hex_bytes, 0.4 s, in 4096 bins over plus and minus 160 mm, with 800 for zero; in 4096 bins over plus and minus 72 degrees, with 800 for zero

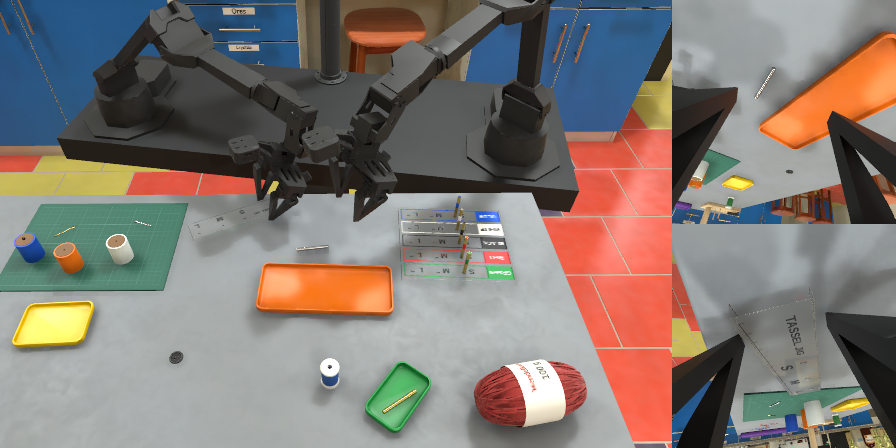R -142 699 733, -40 89 -21, 45 -1 -90, 60. L 18 604 637, -28 95 -14, 43 0 -90, 66. Camera 715, 0 72 70, 100 0 0

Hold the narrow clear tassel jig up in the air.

7E994B6497CF97A88D7B480080080080080080001A
